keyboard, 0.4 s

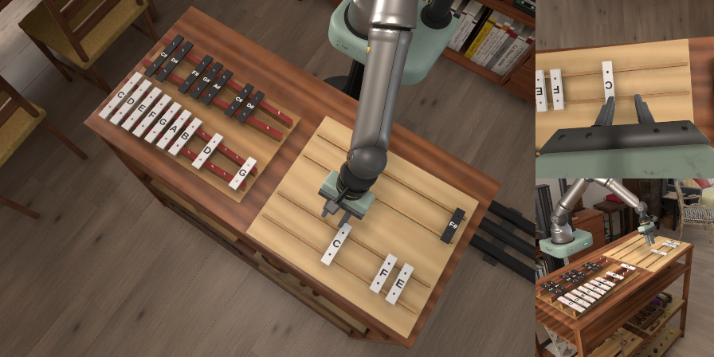R 133 992 253, -19 94 -28, -83 0 56, 35. Base. Camera 1942, -2 94 33, 100 2 0

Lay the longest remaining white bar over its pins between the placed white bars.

> d17 f18 s31
